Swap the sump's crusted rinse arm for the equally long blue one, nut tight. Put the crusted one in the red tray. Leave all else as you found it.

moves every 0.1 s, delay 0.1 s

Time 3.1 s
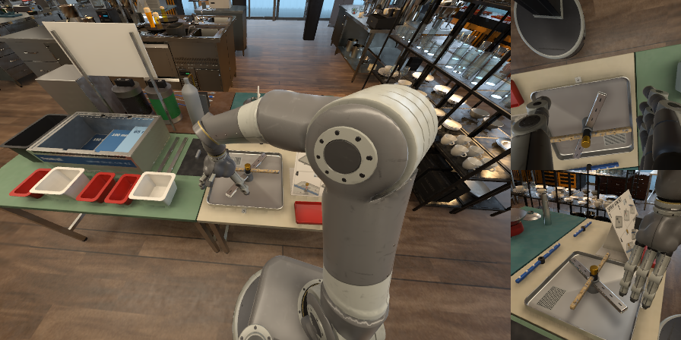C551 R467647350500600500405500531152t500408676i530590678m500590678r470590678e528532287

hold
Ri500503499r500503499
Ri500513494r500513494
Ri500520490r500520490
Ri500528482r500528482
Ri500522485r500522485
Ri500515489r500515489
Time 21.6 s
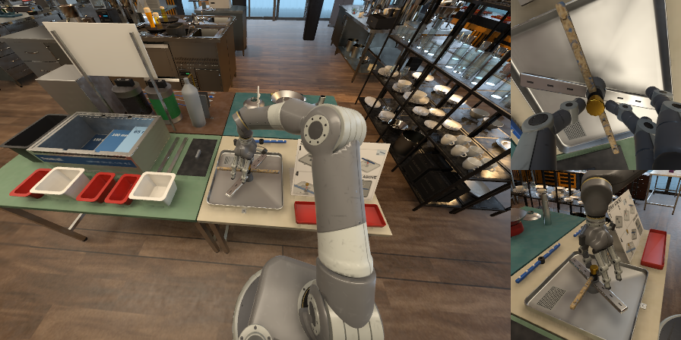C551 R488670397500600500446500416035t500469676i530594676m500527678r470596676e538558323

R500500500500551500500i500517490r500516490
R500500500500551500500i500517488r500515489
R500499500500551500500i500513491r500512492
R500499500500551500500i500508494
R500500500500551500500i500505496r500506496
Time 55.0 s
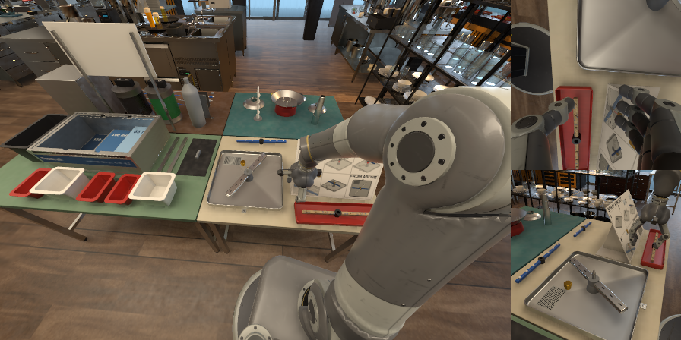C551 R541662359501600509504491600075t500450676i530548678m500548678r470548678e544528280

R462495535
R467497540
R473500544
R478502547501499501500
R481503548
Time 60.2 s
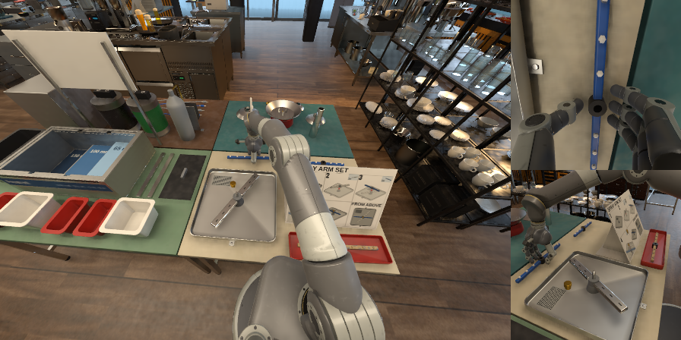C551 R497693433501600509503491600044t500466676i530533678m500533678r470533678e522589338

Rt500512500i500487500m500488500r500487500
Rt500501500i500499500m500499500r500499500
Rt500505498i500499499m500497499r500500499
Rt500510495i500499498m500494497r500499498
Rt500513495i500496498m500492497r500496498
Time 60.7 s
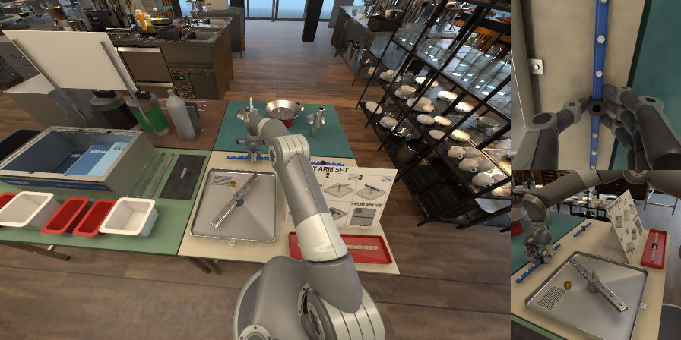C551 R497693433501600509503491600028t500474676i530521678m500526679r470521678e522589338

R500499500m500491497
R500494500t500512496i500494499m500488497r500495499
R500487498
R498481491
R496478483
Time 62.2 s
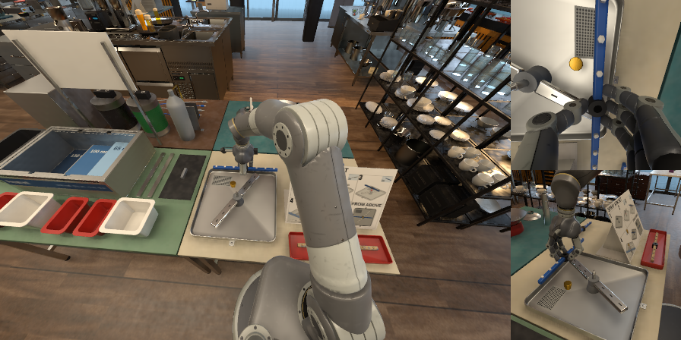C551 R484668387500600510507490599027t500476675i530518677m500526678r470519677e521544305

R486483452499502499500
R488487453
R490493458
R493499466
R496505479
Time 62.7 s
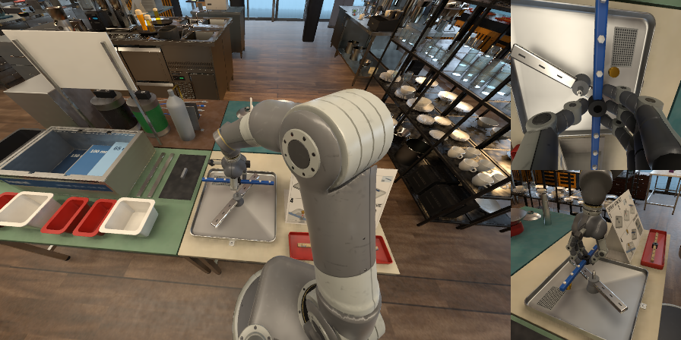C551 R477661362501600510509490599027t500476675i530518677m500526678r470519677e521534289

R498508491
R499506498
R500503500
hold
hold
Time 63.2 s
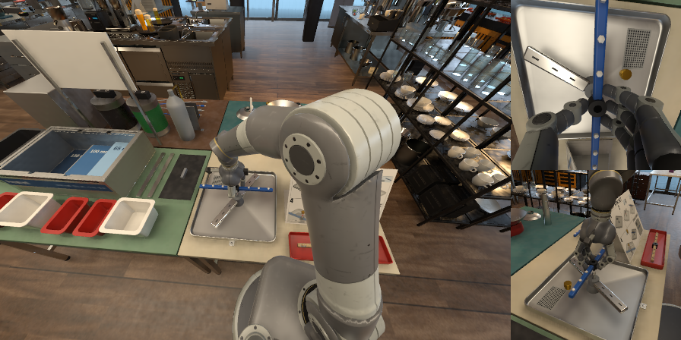C551 R476664358501600509509491599027t500476675i530518677m500526678r470519677e521535289

R500499500
hold
R500500500
R500503499501500501500
R500506497503500501500
R501509497i500495498m500487496r500495498
R501511499501500500500
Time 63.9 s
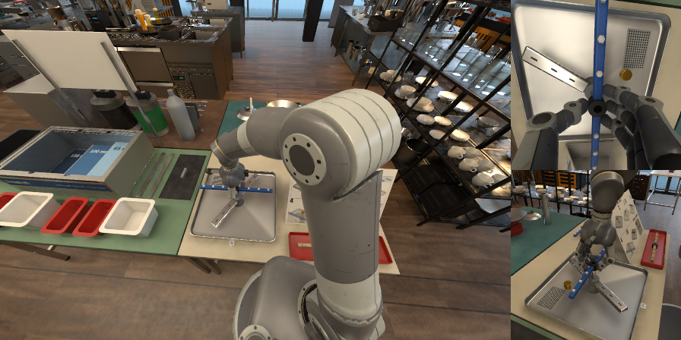C551 R476666358500599511509489599027t500476675i530518677m500526678r470519677e520535288

R501513501
R500513500
R500514499
R500516499
R500514500
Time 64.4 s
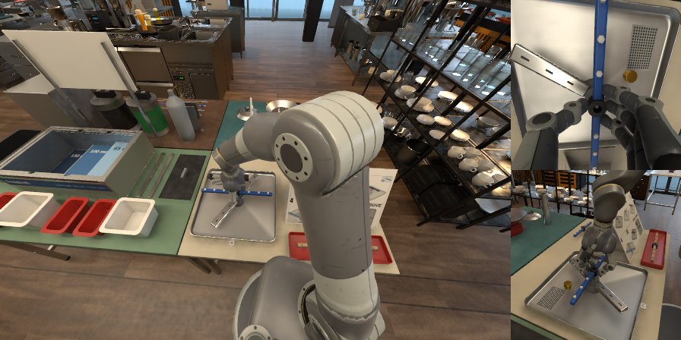C551 R476674358500599511509489599026t500476675i530518677m500526678r470519677e518537293

R500509500
R500504500
hold
hold
Rt500508499i500501501m500491498r500501501
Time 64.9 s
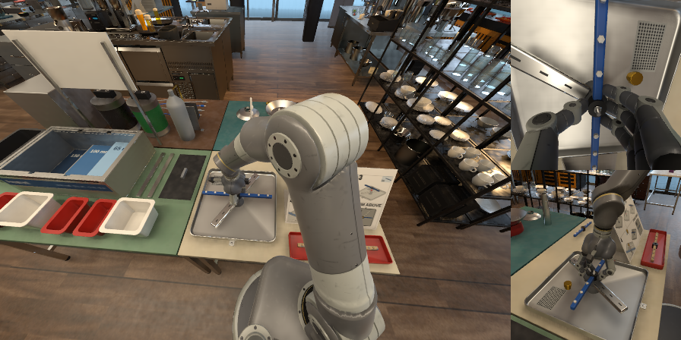C551 R476678358500599512509488599026t500476675i530518677m500526678r470519677e517539294

Rt500491505i500527506m500509503r500520507
Rt500461508i500562503m500533506r500566502
R500501500t500445505i500590487m500558501r500595484
Rt500447500i500575480m500553498
Rt500456493i500550477m500536494r500547477
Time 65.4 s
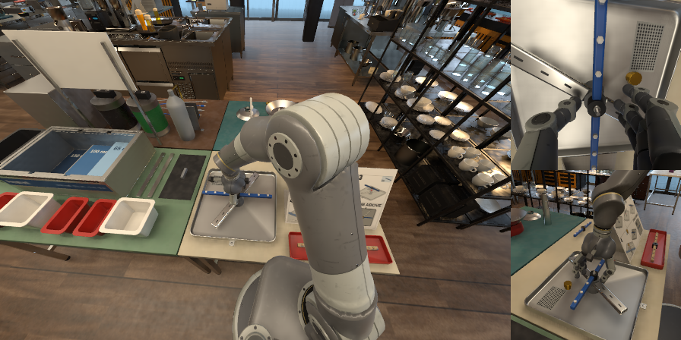C551 R476677358500599511509489599101t500441684i530588679m500566684r470592678e517539294

Rr500520486
Rt500486494i500512491r500510491
Rm500502499
hold
R500496500t500506499m500492499
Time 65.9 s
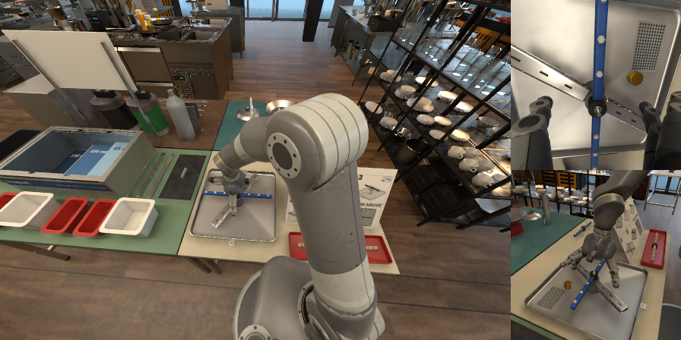C551 R476678358500599512509488599152t500409676i530623658m500590679r470623657e517539294

R500490500t500511500m500488500r500501500
R500481502500496499500t500512500
R499472506500488499500t500510499m500490499
R497473511499478500500t500508499m500490499
R496482517497468500500t500507500m500489500
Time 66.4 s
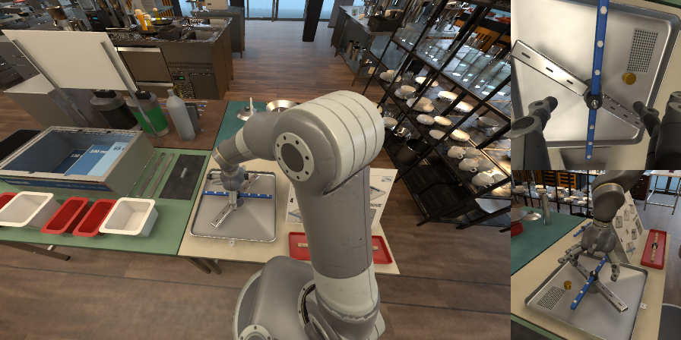C551 R475668360499599512495488599130t500422676i530623659m500575678r470625657e522536291

R494491521497462499500t500506500m500488500
R493497522497459499500t500507500m500488500
R494499522497457498500t500507500m500488500
R494500523498456498500t500508500m500488500
R492501524498455498500t500508500m500489500
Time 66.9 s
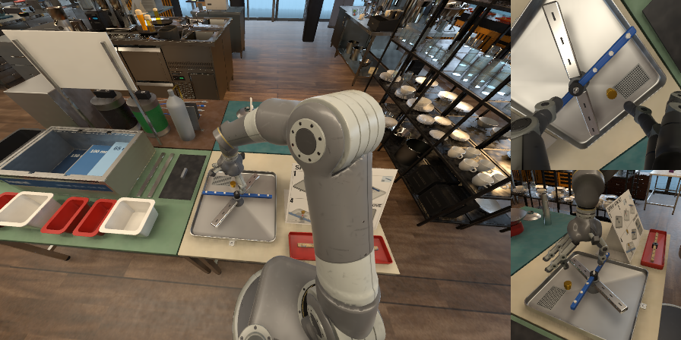C551 R472664371496600504426495567103t500431676i530623659m500558678r470625657e526542304

R492505524499455497500t500509500m500495500
R493512524500455497500t500509500m500496500
R494523518500465498500t500510500
R496531511500478499500t500510500
R498528505501489500500t500499500m500498500
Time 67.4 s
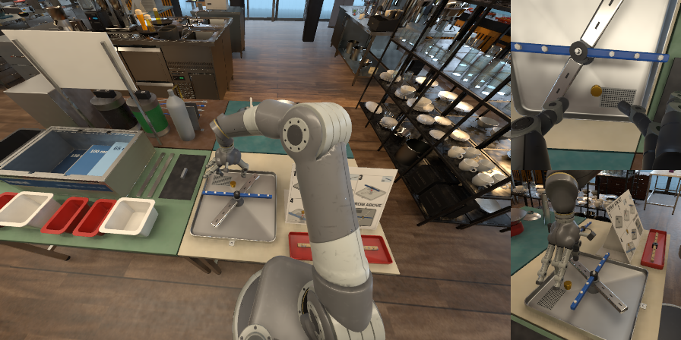C551 R468672382500600499400500497083t500443676i530623659m500549678r470625657e525556319

R499519501t500503500i500500499m500490499r500498501
R500509499501500500500t500504500i500502498m500499500r500500499
R501503499i500501499m500494499r500499500
R500500500500500500500m500505500r500502498
Ri500505496
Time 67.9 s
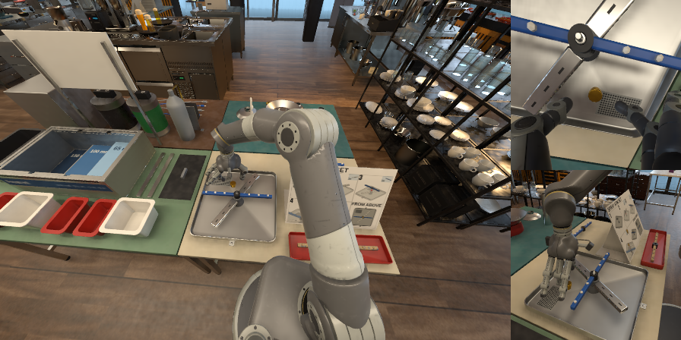C551 R468679383500600500400500491072t500448676i530621660m500544678r470623657e524558321

R500500500
hold
Rt500502500i500501499m500497501
R501503500t500511500m500489501
R500507500t500512499m500488500
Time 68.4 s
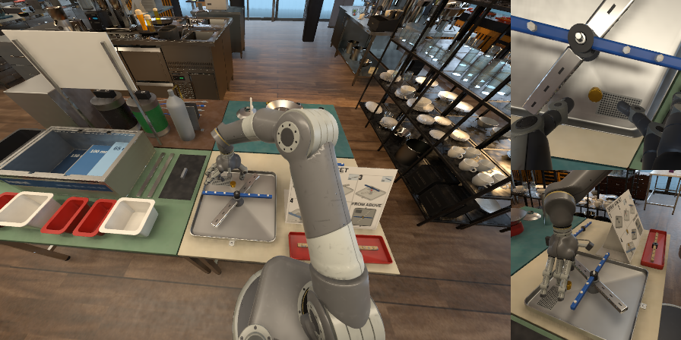C551 R468679383500600500400500491074t500450676i530625657m500547678r470625656e524558321

R500512500t500512500m500488500
R500516500t500505500m500494500
R500519499t500505500m500495500
R500519500t500502499m500497499r500500501
R500515500t500507499i500497503m500491498r500498502
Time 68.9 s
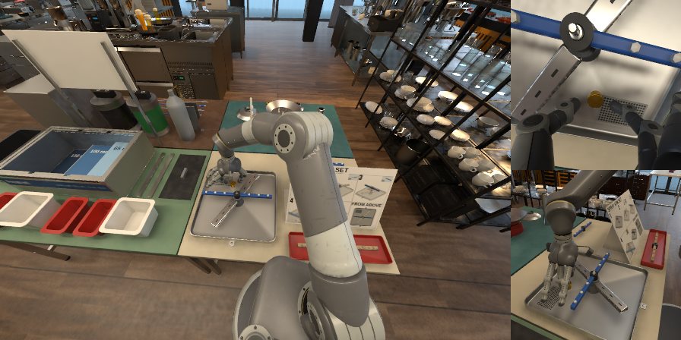C551 R468688383500600500400500491048t500462676i530625657m500534678r470625656e522563324

R500509500t500501500i500499500m500498500r500500501
R500504500t500506499i500498502m500492498r500496503
R501502500t500500501i500501499m500504501r500501499
R501501500i500504496
Ri500503497
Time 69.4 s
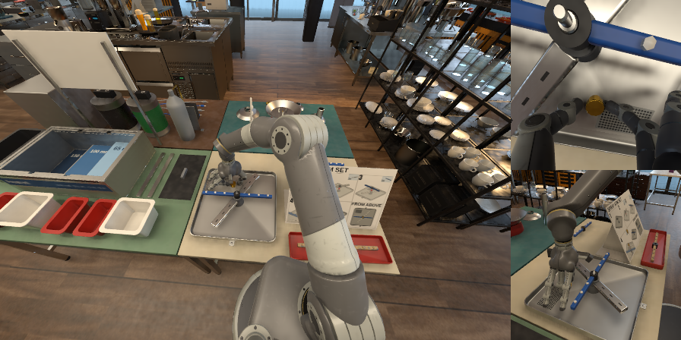C551 R468692383500600500400500491039t500466676i530622659m500528677r470623658e522564325

Rt500499500i500503497
Ri500504496
R500500500t500503500i500503497m500498500
Rt500511500m500489500
Rt500503499i500502498m500496499r500499501
Rt500502500i500504497m500499500r500501500
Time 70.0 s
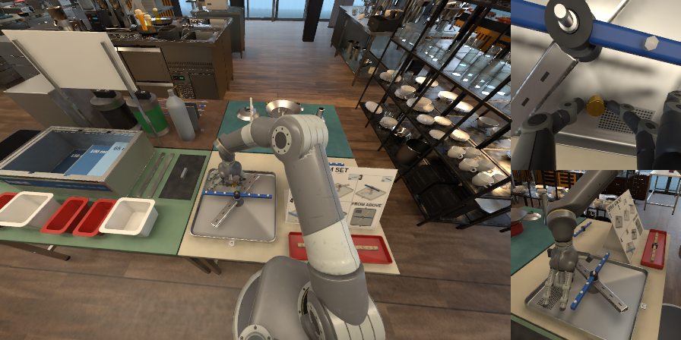C551 R468692383500600500400500491032t500471676i530621660m500526678r470625657e522564325

Rt500505500m500496500
Rt500506499i500502498m500492499r500498502
Rt500501500i500502498m500499500r500499501
Rt500502499i500501499m500498499
Rt500507498i500497502m500491497r500499500
Rt500512496i500493506m500482494r500495504
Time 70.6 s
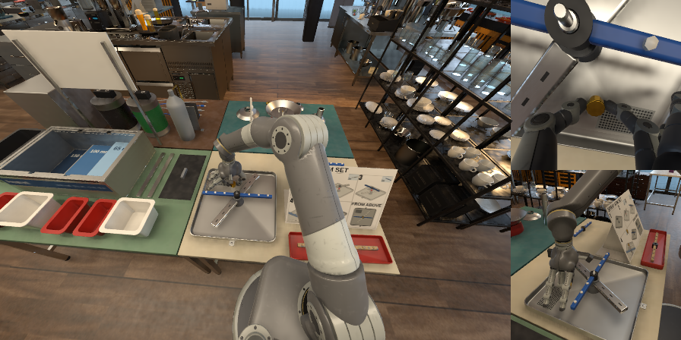C551 R468692383500600500400500491029t500472676i530624657m500525678r470624658e522564325

Rt500514496i500493506m500480493r500492506
R500494500i500492506r500492506
R500487500i500492506m500481493r500492506
R500473499500499500500t500513496i500492506r500492505
R501460498500497500500i500492505r500492505
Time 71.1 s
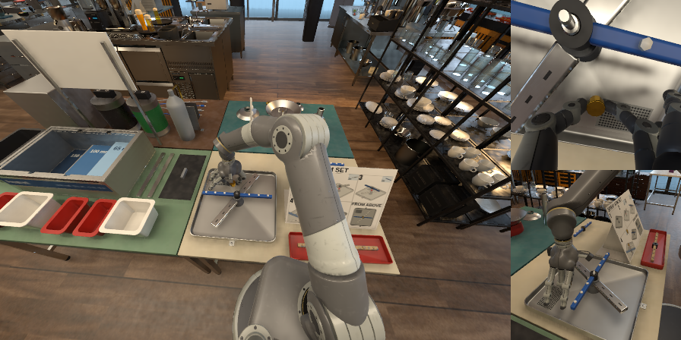C551 R468688383500600500400500490026t500474676i530613666m500523677r470614666e523561323

R502453494500487500500i500492505r500492505
R504451488500476500500i500492505r500492505
R507460482500465499500i500492505r500492505
R508472477500455499500i500493504r500492504
R508485476499451500500i500496502r500492504
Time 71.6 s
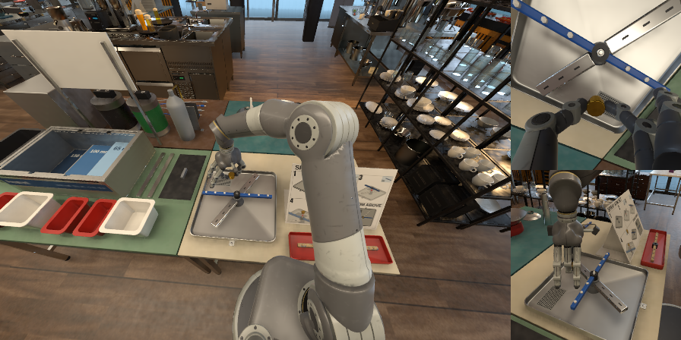C551 R470666378500600501410500456026t500474676i530603673m500523677r470603672e529550314

R509494475499450500500
R509498475500450499500i500498501r500496502
R508499475500450499500
R508500477499454500500
R507502480499461500500
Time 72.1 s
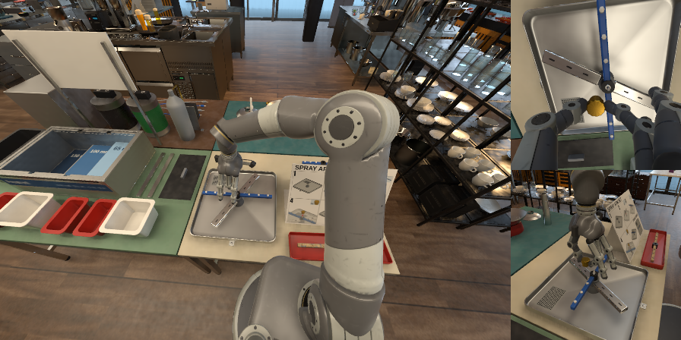C551 R475662363500600501494501400026t500474676i530598675m500523677r470595676e541543308

R505505487500474500500
R502508494500488500500
R501508498499496500500
R500504500
hold
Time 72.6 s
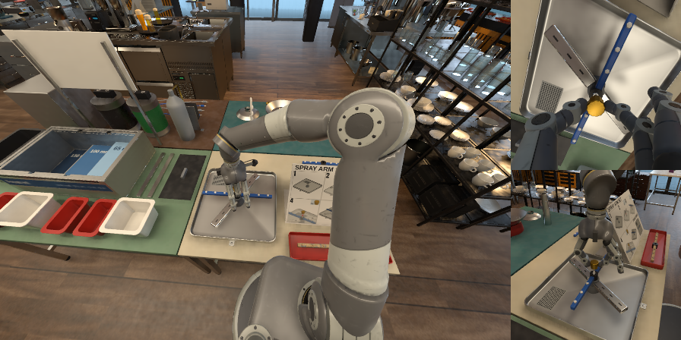C551 R476665358500600500528500404026t500474676i530597676m500523677r470595676e544543308

hold
hold
R500503500
R500506500
R501507500
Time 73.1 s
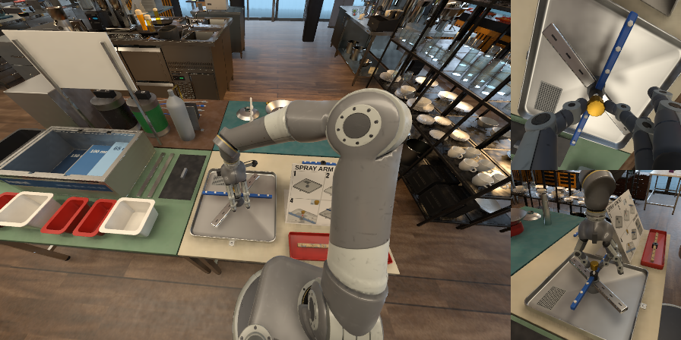C551 R476667358500600500528500404026t500474676i530597676m500523677r470595676e543544309

R501507500
R500507500
R500506500
R500503500
hold
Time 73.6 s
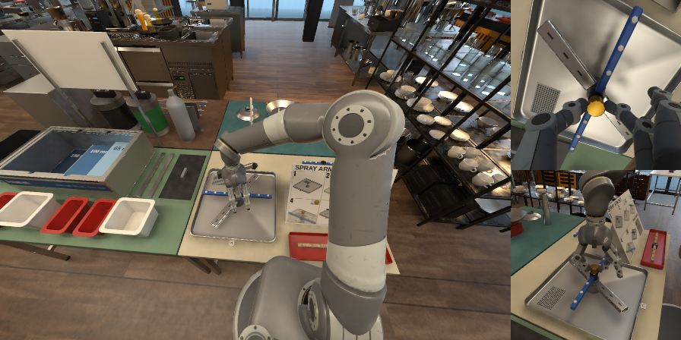C551 R476670358500600500528500404026t500474676i530597676m500523677r470595676e543545311

hold
R500500500500511500500
R500500499500524500500
R500500499500536500500
R500500500500546500500
